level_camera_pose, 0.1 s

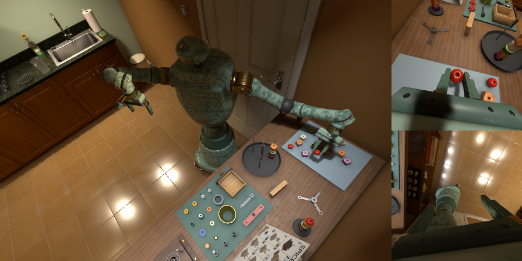R -436 739 707, 0 100 0, -94 0 34, 110. L 466 1026 520, -52 71 -46, -66 1 75, 29. Base. Camera 1980, -15 80 58, 98 19 0
R391685427500600500406500534110 L617757380448571454434501575029 B500500500

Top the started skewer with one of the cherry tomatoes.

L605748382448570452432500574027
